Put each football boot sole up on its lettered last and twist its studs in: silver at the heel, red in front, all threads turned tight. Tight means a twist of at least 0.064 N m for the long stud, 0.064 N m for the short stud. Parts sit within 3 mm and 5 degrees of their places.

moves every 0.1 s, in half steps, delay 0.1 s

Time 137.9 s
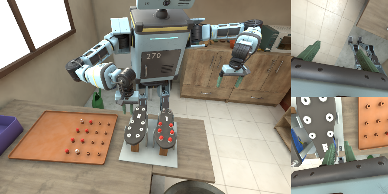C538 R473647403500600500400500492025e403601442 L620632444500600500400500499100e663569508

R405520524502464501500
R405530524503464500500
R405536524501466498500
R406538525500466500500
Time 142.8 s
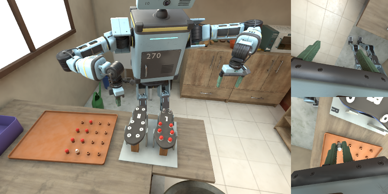C538 R468648422500600500552500414016e397601449 L620632444500600500400500499100e663569508

R574496501500464500500
R574500501500464500500
R574500501500466500500
R560500500500472500500
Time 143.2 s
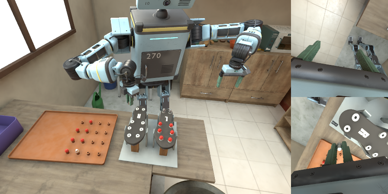C538 R483647422500600500571500429016e411606437 L620632444500600500400500499100e663569508

R542500501500478500500
R523500500501488498500
hold
hold
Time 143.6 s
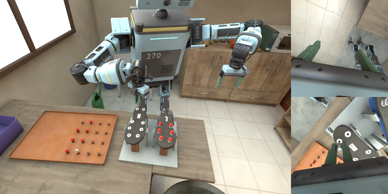C538 R491647422500600501580501440016e416607434 L620632444500600500400500499100e663569508

R500500500
hold
hold
R494516498499498502500
R491532496
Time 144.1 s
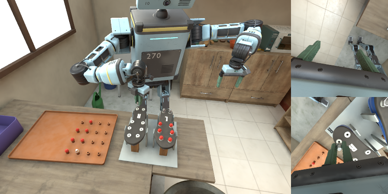C538 R491647422500600500580500440016e416608434 L620632444500600500400500499100e663569508

R491532496498500499500
R494524498
R498520499
R500516500500506500500e499500502
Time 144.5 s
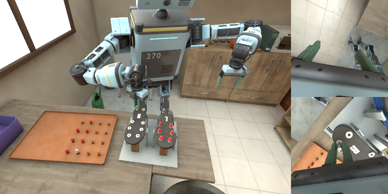C538 R489654421500600500580500440016e414610436 L620632444500600500400500499100e663569508

R500510500500530500500
R500504500500560500500
R500504500499586502500
R500504500499600502500
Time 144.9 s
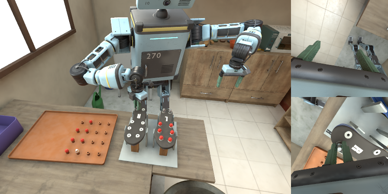C538 R489655421500600500557500418016e414611437 L620632444500600500400500499100e663569508

R500502500500606500500
R500502500500608500500
R500502500497608500500
R500502500497608500500e503510502
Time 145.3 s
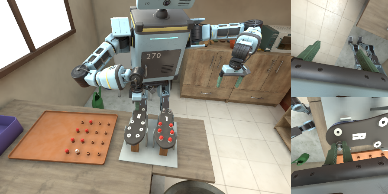C538 R489655421500600500480500402016e415615438 L620632444500600500400500499100e663569508

R500502500499608502500
R501500498499606502500
R501500498497606500500
R500500500497606500500e502512507
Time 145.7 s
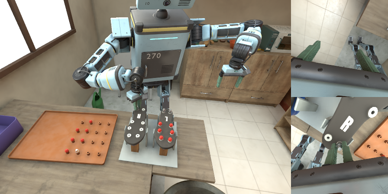C538 R489656421500600500415500448016e416618438 L620632444500600500400500499100e663569508

R498500499497600500500e494486498
R500500497497592500500e492472491
R500500497497580500500
R500500500498568499500e497492498
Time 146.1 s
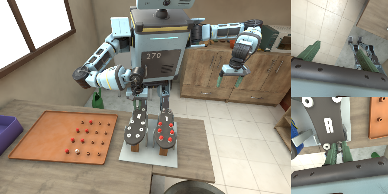C538 R489656420500600500402500519016e416615438 L620632444500600500400500499100e663569508

R500500500498552499500e495484496
R500500500499538502500
R500500500499520502500
hold
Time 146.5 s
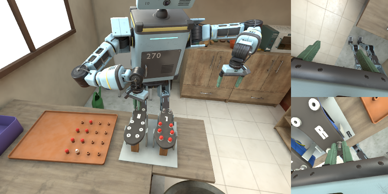C538 R489656421500600500415500552016e415614437 L620632444500600500400500499100e663569508

R498500499500502500500
hold
R500500500500500500510
R500500500500500500509
hold
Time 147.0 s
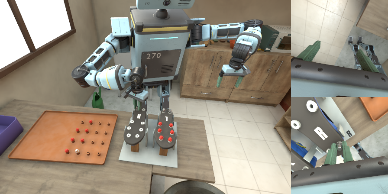C538 R489656421500600500415500553025e415614437 L620632444500600500400500499100e663569508

hold
R498496499
R492474494500496500500
R482452487500490500500e483458492
R464458475500478500500e467444501
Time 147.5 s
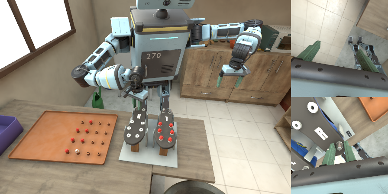C538 R488652420500600500414500551025e413610437 L620632444500600500400500499100e663569508

R446476462500468500500e458456516
R438490456503464500500
R435496457503462500500
R435500457500462500500
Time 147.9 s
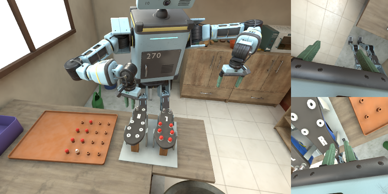C538 R476647411500600500404500529025e405602441 L620632444500600500400500499100e663569508

R436502455500462500500
R436506455500462500500
R435510457500462500500
R435516457500462500500
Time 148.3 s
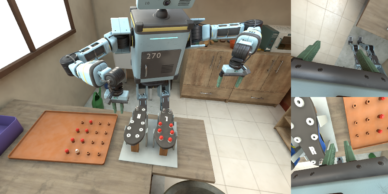C538 R460648400500600500400500496025e399600446 L620632444500600500400500499100e663569508

R437522458500462500500
R437526458500462500500
R435526457500462500500
R435526457502462501500
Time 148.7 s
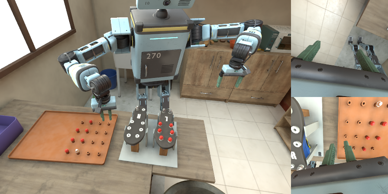C538 R448653391500600500404500471025e396599449 L620632444500600500400500499100e663569508

R438526456500462500500
R438526456500462500500
R435524457500464500500
R437526458500462500500
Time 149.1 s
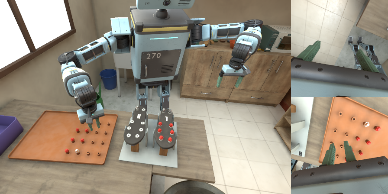C538 R434658381500600500416500445025e397600449 L620632444500600500400500499100e663569508

R438530456500462500500
R439548457500464500500
R443564460499466502500
R454564468499472502500
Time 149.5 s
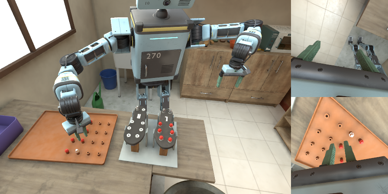C538 R420667372500600501435501424025e401604445 L620632444500600500400500499100e663569508

R467552478500478500500
R484530488
R495510496497496500500
R500500500
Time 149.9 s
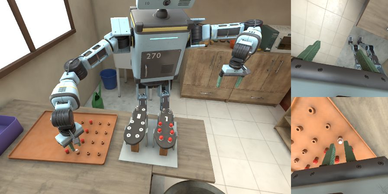C538 R414676367500600500445500416025e405607442 L620632444500600500400500499100e663569508

hold
R500504500
R498520499
R498536499
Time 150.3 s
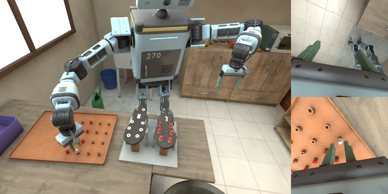C538 R413678367500600499445500416025e405607442 L620632444500600500400500499100e663568508

R498538499502500501500
R498530499
R500518500
hold
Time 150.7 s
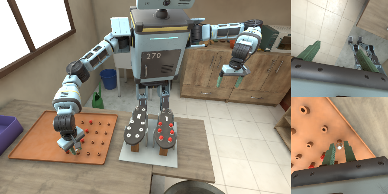C538 R413685367499600500445500416025e408610441 L620632444500600500400500499100e663569508

hold
R499500502500500500475
hold
hold
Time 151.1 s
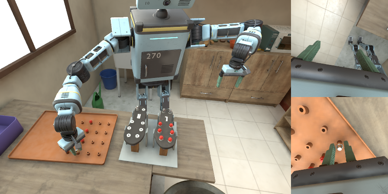C538 R413685367499600500445500416016e408610441 L620632444500600500400500499100e663569508

hold
R501494498
R504468501
R511440506500496500500
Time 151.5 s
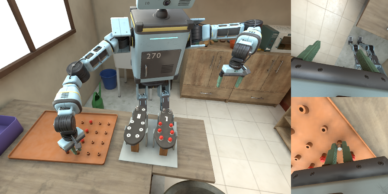C538 R413684367499600500445500416016e407609442 L620632444500600500400500499100e663569508

R526424515500486500500e466462515
R542418524501478498500
R553426532501472498500
R563438537501468498500
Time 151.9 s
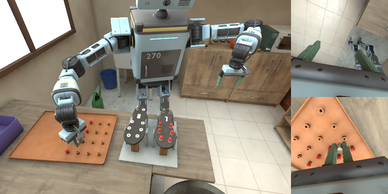C538 R420667371499600500456499410016e400602446 L620632444500600500400500499100e663569508

R566456539501466498500
R567468540501464498500
R569474541501464498500
R570472540501466498500
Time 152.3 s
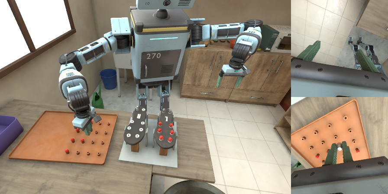C538 R435658380500600499481499402016e397599448 L620632444500600500400500499100e663569508

R570472540503464500500
R570472540503464500500
R567474540501466498500e508492489
R567474540501466498500
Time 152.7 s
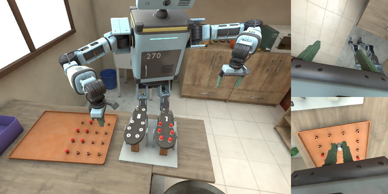C538 R450651390500600500509500400016e398599446 L620632444500600500400500499100e663569508

R569478541501464498500
R569484541500464500500
R567488540500466500500
R570494540501466498500
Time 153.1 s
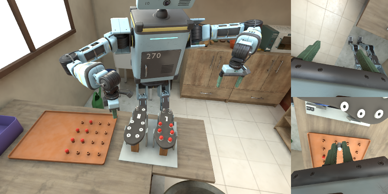C538 R465647399500600500535500406016e403599442 L620632444500600500400500499100e663569508

R569498541501464498500
R567500540500464500500
R567500540500466500500
R569500541503466500500e543506469
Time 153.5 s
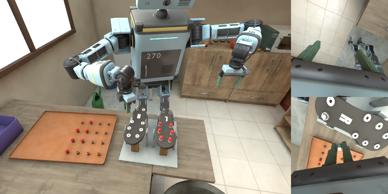C538 R480647408500600500559500419016e410602436 L620632444500600500400500499100e663569508

R569500541501466498500
R567500540500466500500
R553502532500472500500
R538500523501480498500
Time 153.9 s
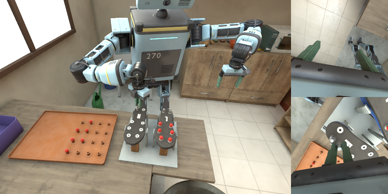C538 R496647418499600500579500439016e421604430 L620632444500600500400500499100e663569508

R520500513501488498500
R509500504
hold
hold
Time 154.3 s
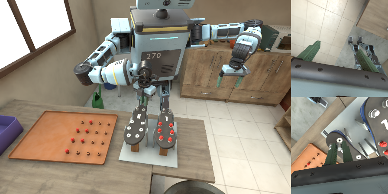C538 R499647420500600500582500443016e423605429 L620632444500600500400500499100e663569508

hold
R497518498
R495532496
R497532498499500502500
